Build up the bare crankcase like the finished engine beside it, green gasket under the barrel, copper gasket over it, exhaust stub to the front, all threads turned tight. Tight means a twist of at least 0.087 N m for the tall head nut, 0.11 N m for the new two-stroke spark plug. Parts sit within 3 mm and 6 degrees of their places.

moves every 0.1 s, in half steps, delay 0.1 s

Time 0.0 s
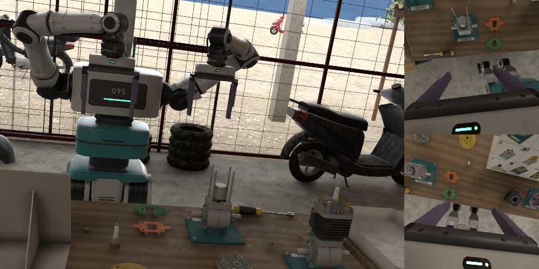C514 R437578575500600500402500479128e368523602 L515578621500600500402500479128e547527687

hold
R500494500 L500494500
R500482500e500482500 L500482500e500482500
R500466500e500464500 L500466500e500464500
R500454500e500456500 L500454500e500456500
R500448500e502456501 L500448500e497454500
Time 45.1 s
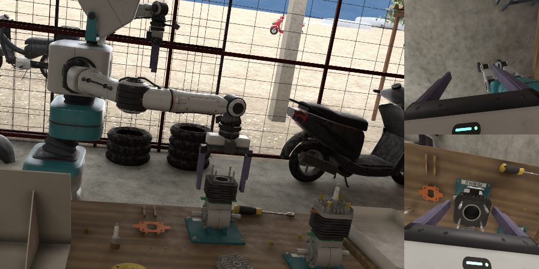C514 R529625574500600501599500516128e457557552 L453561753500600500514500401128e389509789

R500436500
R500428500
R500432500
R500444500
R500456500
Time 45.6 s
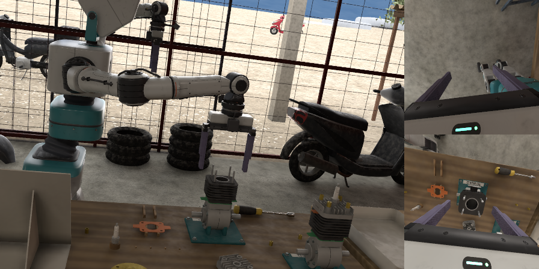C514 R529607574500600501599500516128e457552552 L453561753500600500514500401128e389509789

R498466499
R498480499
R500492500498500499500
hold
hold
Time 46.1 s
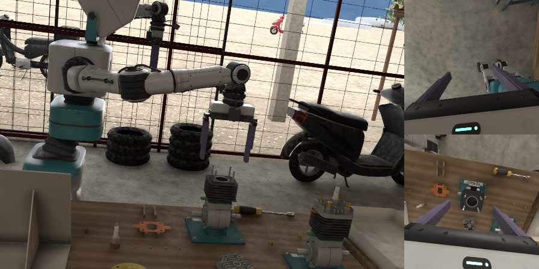C514 R528601574500600500599500516128e458549553 L453561753500600500514500401128e389509789

hold
hold
hold
R503502500
R504504498
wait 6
R480500496
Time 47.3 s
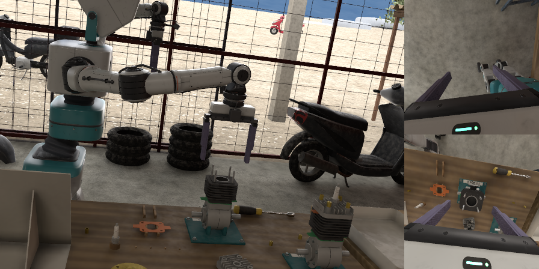C514 R529602574500600500599500516128e458549553 L453561753500600500514500401128e389509789

R457500492
R432498484
R416500482
R409504481
R409510481
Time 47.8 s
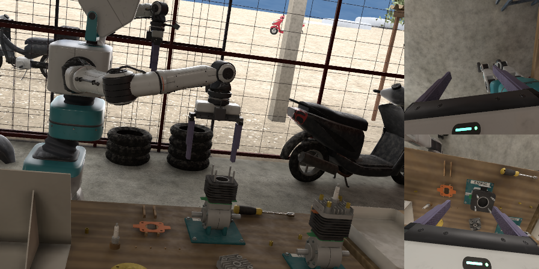C514 R515602571501600500599499516128e447551544 L453561753500600500514500401128e389509789

R418520483500502503500
R426528485
R438534487
R448542490
R457550492
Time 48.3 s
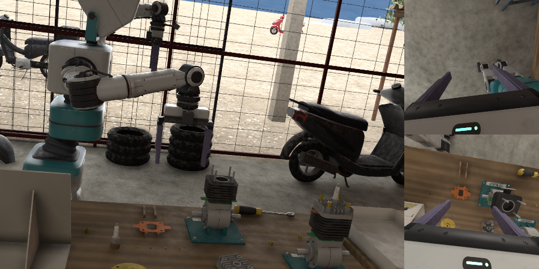C514 R494608567501600500599499515128e427555535 L453561753500600500514500401128e389509789

R462560492
R467576493
R470588493
R474596494
R480598496
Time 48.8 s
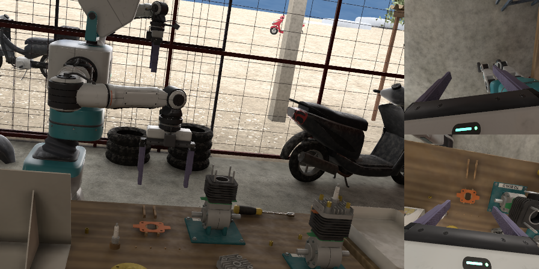C514 R484626565500600500599500515128e416557532 L453561753500600500514500401128e389509789

R486586498
R491570498
R496554499
R500540500
R500526500
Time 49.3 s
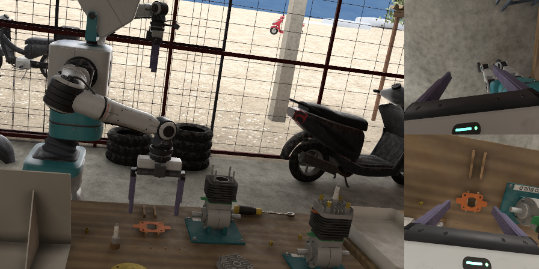C514 R480648564500600500599500515128e416558532 L453561753500600500514500401128e389509789

R500518500
R500510500
hold
hold
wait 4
R500512500
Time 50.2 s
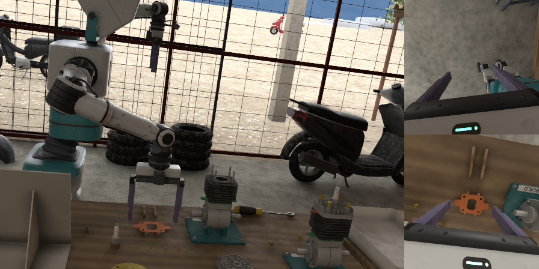C514 R480653564500600500599500515128e417559533 L453561753500600500514500401128e389509789

R501524498
R501526498
R500524500
R500520500
R498514499
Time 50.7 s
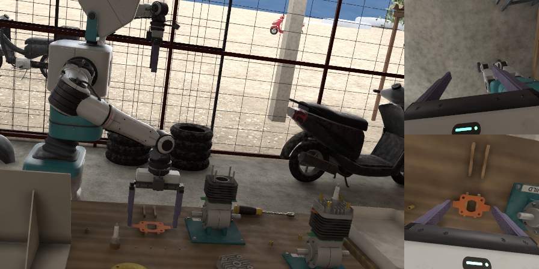C514 R480658564500600500599500515128e419559533 L453561753500600500514500401128e389509789

R500506500
R500502500
hold
R500500500500500500484
hold
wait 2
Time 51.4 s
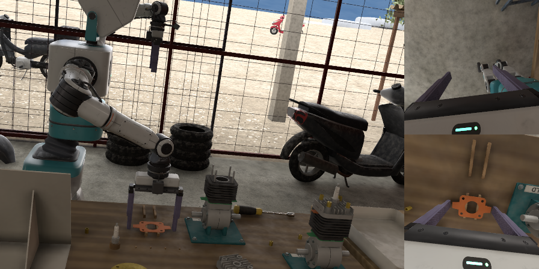C514 R480660564500600500599500515128e420560533 L453561753500600500514500401128e389509789

hold
R500502500500500500494
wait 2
R500480500
R501456498
R504428501
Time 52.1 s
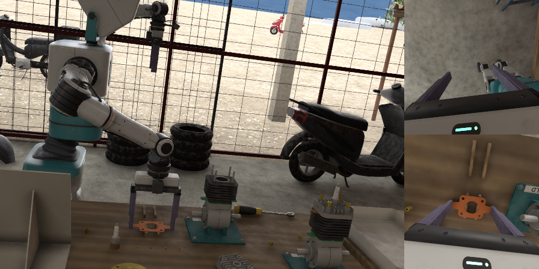C514 R480659564500600500599500515115e419559533 L453561753500600500514500401128e389509789

R509410502
R516402503
R523400507
R532402506
R540404508
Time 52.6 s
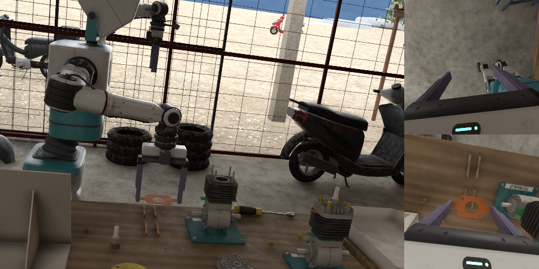C514 R483634564500600500599499515115e416557532 L453561753500600500514500401128e389509789

R548408512
R553412511
R561418512
R565426513e570482525 Le500500500
R565440513
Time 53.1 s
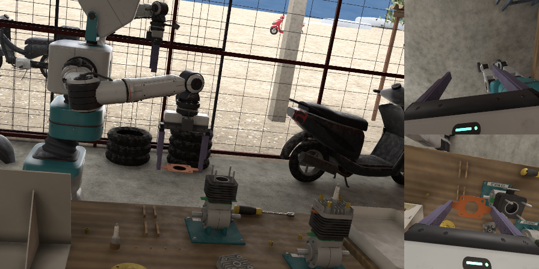C514 R497609567500600501599500515115e430557536 L453561753500600500514500401128e389509789

R566450514
R574468515
R579482515
R578502516
R572516517
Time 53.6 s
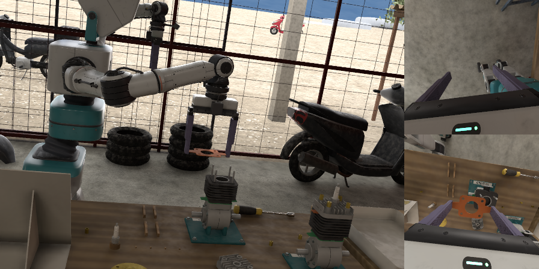C514 R517597571499600501599501515115e450552546 L453561753500600500514500401128e389509789

R553530511
R533540504
R514536499
R503528500
R500514500
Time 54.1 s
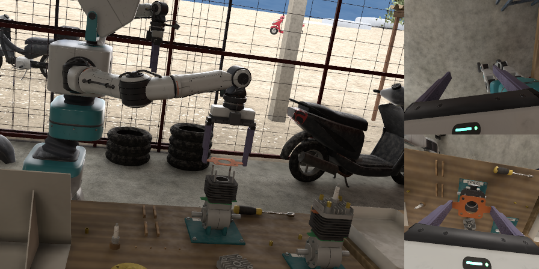C514 R529605574500600500599500515115e459553554 L453561753500600500514500401128e389509789

hold
R500500500
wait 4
R499502502
R499504502
R500506500
R500508500
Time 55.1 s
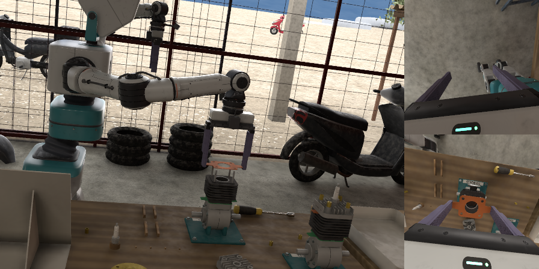C514 R529607574500600500599500515115e458554553 L453561753500600500514500401128e389509789

R500510500
R500510500
R500510500
R500510500
R498512499
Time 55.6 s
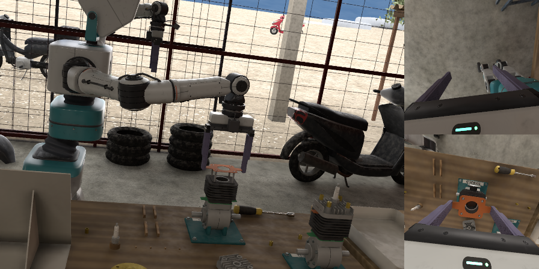C514 R529610574500600500599500515115e458555553 L453561753500600500514500401128e389509789

R500512500
R500510500
R500510500
R500510500
R500510500
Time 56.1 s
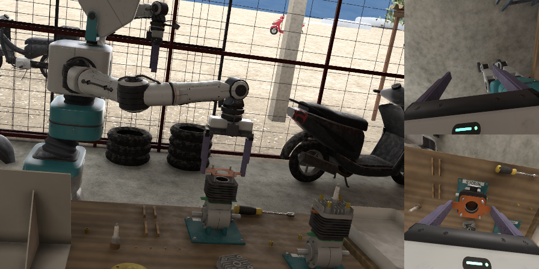C514 R529613574500600500599500515115e458556553 L453561753500600500514500401128e389509789

R500510500
R500512500
R500512500
R500510500
R500510500
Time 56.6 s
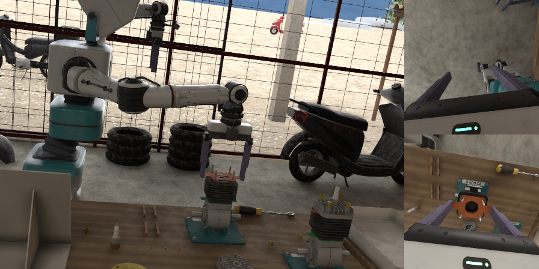C514 R529616574500600500599500515115e457557552 L453561753500600500514500401128e389509789

R500510500
R500508500
hold
hold
R500500500
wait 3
R500500500500500500513
hold
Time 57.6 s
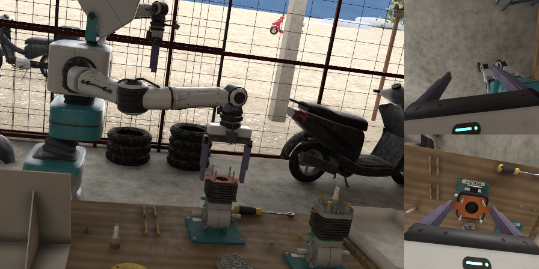C514 R529618574500600500599500515115e457558552 L453561753500600500514500401128e389509789

hold
hold
R500496500
R500486500
R500472500
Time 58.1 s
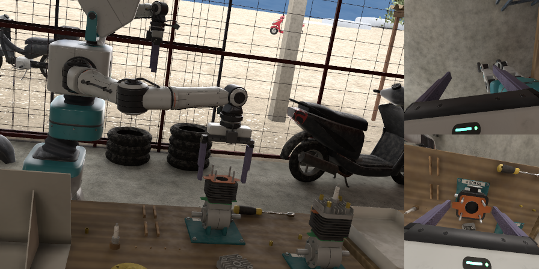C514 R529618574500600500599500515128e457558552 L453561753500600500514500401128e389509789

R500458500
R500452500
R500452500
R500458500
R500468500
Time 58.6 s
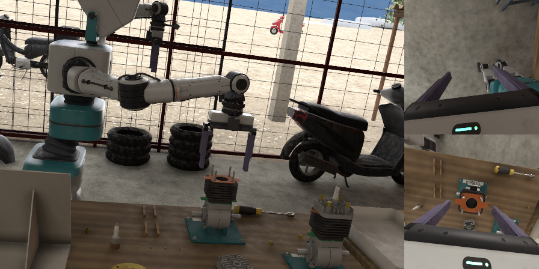C514 R529607574500600500599500515128e458554553 L453561753500600500514500401128e389509789

R500478500
R502488501
hold
hold
hold
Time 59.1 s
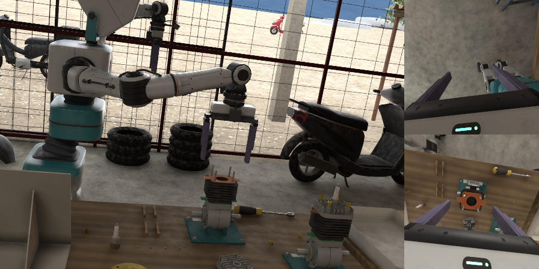C514 R529601574500600500599500515128e459552554 L453561753500600500514500401128e389509789

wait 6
B504500500
B514500500
B528500500
R504504501 B542500501
B552500501
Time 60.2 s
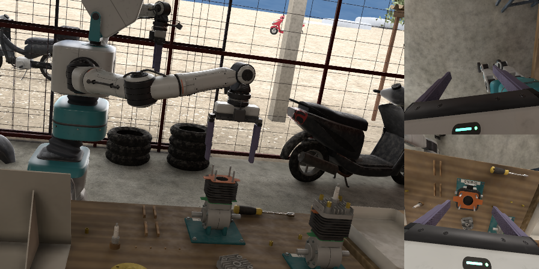C514 R534601575501600500599499515128e465552555 L458560753500600500514500401128e395509790

B556500500
B556500500
B552500501
B544500501
B532500500
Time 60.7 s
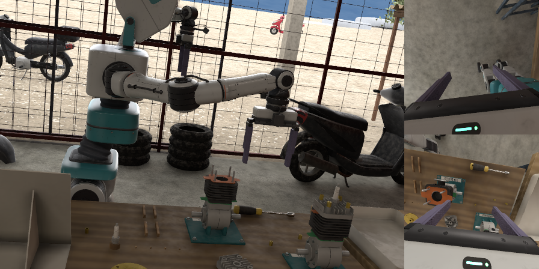C514 R565602579500600500599500515128e495552559 L489561758500600500514500401128e424509794

B517500500
R496496499500500500500
hold
hold
hold
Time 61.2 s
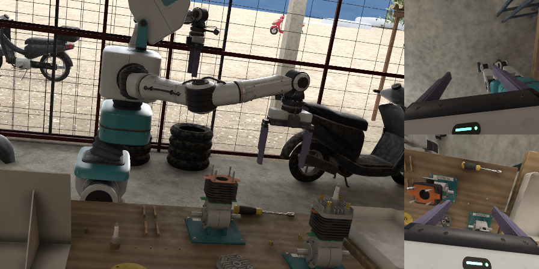C514 R574601581500600500599500515128e504552561 L497561759500600500515500401128e433509795

hold
hold
hold
R491510482500488500496
R483522465500472500500
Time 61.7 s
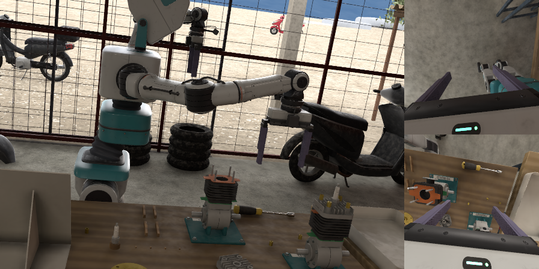C514 R573602581500600500599500517128e504552561 L497561759500600500515500401128e433509795

R471534444500456500500
R464542428500442500500
R459546418500436500500
R457548417500434500500
R457550417500434500500
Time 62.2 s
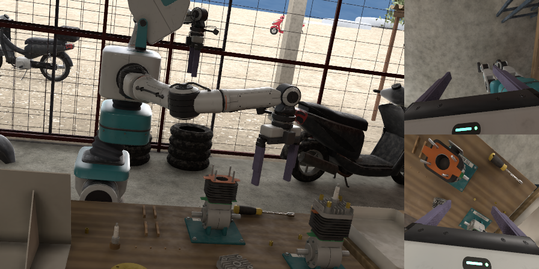C514 R564612562500600500579500562124e493556551 L497561759500600500515500401128e433509796

R457550417500434500500
R456548416500434500500
R457548414500434500500
R459550416500434500500
R459552418500434500500
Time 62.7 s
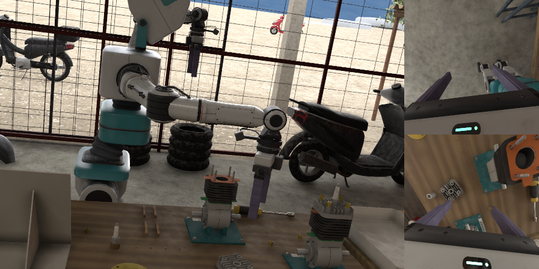C514 R552626539500600500527500596124e479559544 L497561759500600500515500401128e433509796

R461554422500432500500
R464556431498434499500
R473558446498440499500
R480554462500450500500
R491546479500468500500
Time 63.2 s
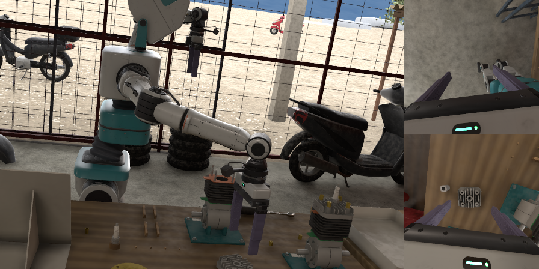C514 R543642520500600500467500595124e472560542 L497561759500600500515500401128e433509796

R496538492498486499500
R498530499
R500520500500500500500
R502510501
hold
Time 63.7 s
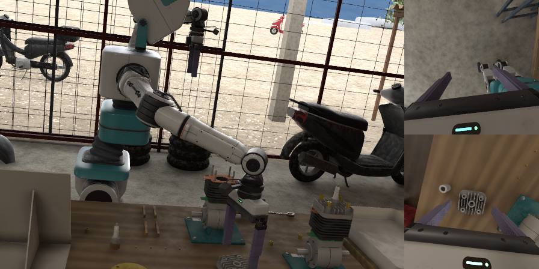C514 R542650518500600500458500591124e474562542 L497561759500600500515500401128e433509796

hold
hold
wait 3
R498516499
R498532499499498502500
R500540500
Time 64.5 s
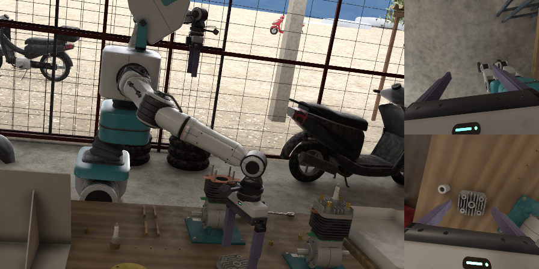C514 R542653518500600500458500591124e474563542 L497561759500600500515500401128e433509795

R501536498
R501528498
R500520500
R500512500
hold
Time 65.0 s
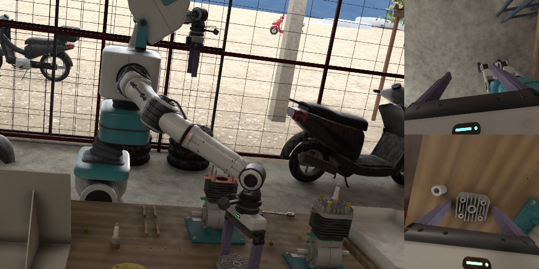C514 R542661518499600500457500590124e477566544 L497561759500600500515500401128e433509796

hold
R500498500500500500460
R500500500500500500460
R500500500500500500460
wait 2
R500500500500500500460
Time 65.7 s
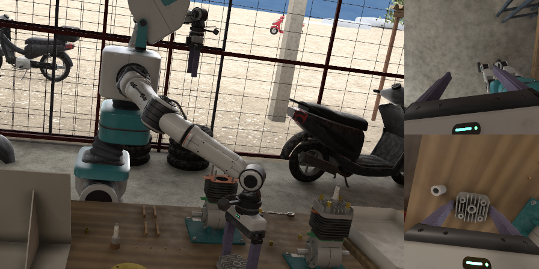C514 R542661518500600500457500590099e477566544 L497561759500600500515500401128e433509796

hold
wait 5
R497500500
hold
hold
hold
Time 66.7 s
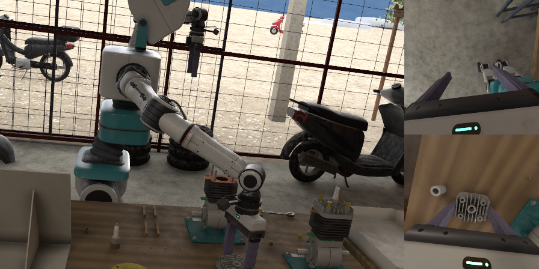C514 R542661518499600500457500590092e477566544 L497561759500600500515500401128e433509796

R500480500
R499458504500498500500
R497432516501488498500
R495416530500476500500
R493406539500468500500
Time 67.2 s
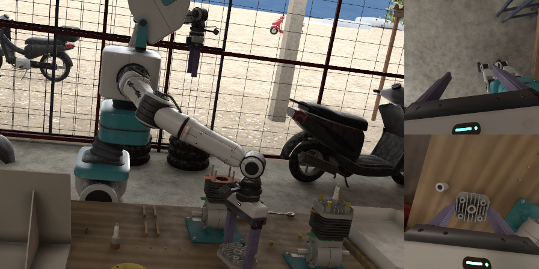C514 R541650521500600500451500587092e473563542 L497561759500600500515500401128e433509795

R492404543500462500500
R491404545502458501500
R490406546502458501500
R491408545502458501500
R490412546502458501500
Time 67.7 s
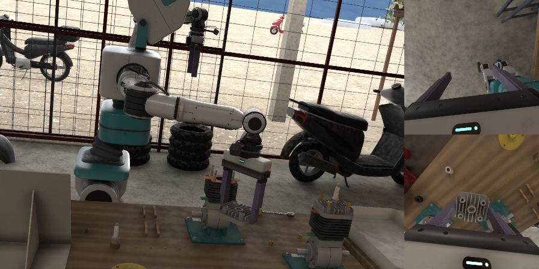C514 R539624533500600499422501563092e464557540 L497561759500600500515500401128e433509795

R490422549502458501500
R489434551502458501500
R489446553502458501500
R487456559500458500500
R483464567500460500500
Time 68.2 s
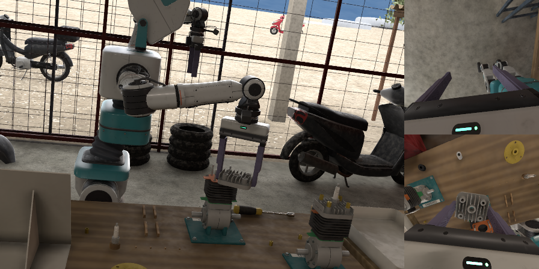C514 R535606546500600499404500527092e463556539 L497561759500600500515500401128e433509795

R479472571502460501500
R480480577502460501500
R480488577502462501500
R482494568502472501500
R485498552502484501500
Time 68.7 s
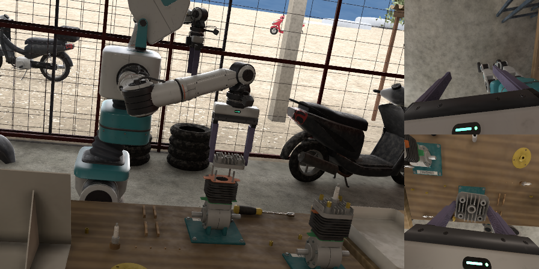C514 R530600567500600499401500490092e464556540 L497561759500600500515500401128e433509795

R491500529502492501500
hold
R499498502
hold
R500498500 B499500500
B491500500
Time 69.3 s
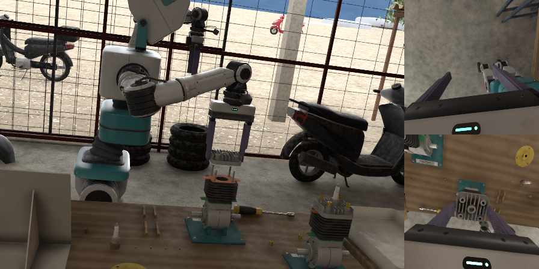C514 R528600572499600500401499484092e465556540 L497561759500600500515500401128e433509795

B478500501
B464500502
B452500503
B445500504
B443500504
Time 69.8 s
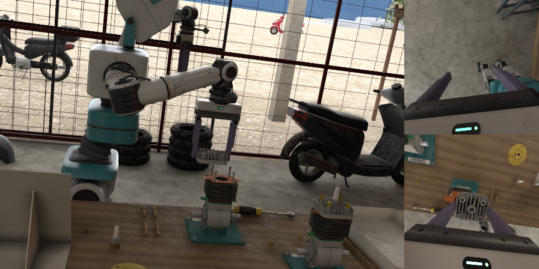C514 R515600570499600500401499484092e451556538 L483561757500600500515500401128e418509793

B445500503
B452500503
B463500502
R504500501500500500500 B476500501
R504500501
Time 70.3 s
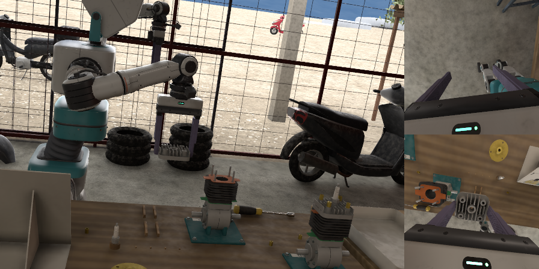C514 R487600567500600500402500483092e425556534 L453561754500600500516500401128e389509789

hold
hold
hold
hold
hold
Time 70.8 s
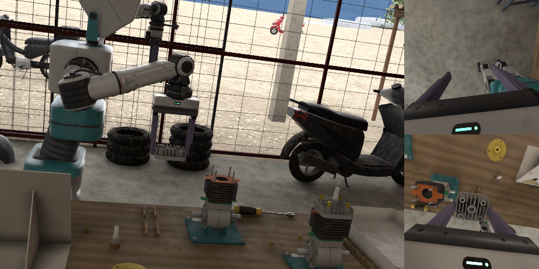C514 R486600567500600500402499483092e423556534 L452561754500600500516500401128e387509789

hold
R520498504
R542498506
R562498510
R576498512500502500500
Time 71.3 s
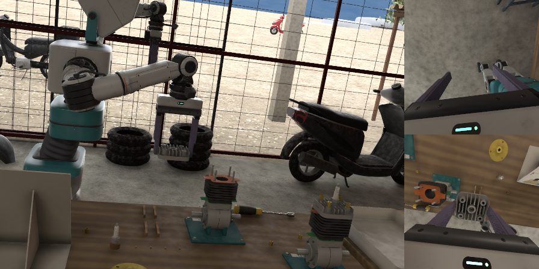C514 R490600568499600500402499483092e428556535 L451561754500600500516500401128e387509789

R581498513
R583498513
R583498513
R582500514500502497500
R576502512
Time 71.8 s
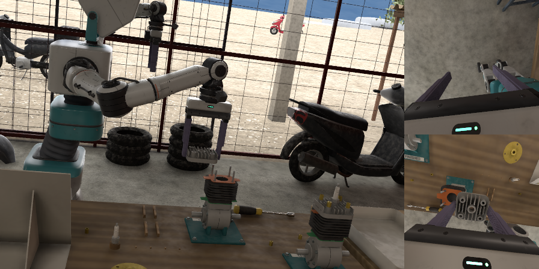C514 R512600571498600500401498483092e448559544 L451561754500600500516500401128e387509789

R566504509
R549506507
R535510506
R519514503
R506514500
